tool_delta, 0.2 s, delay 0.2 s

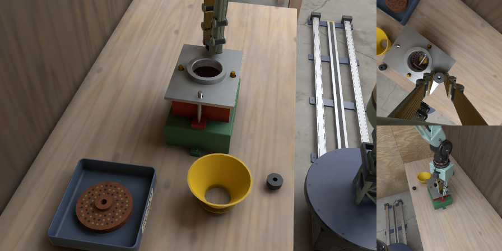R 65 544 824, 0 100 0, -30 0 95, 34. Camera 1555, 1 72 70, 100 -1 0

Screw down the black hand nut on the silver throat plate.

R500500498500500498511
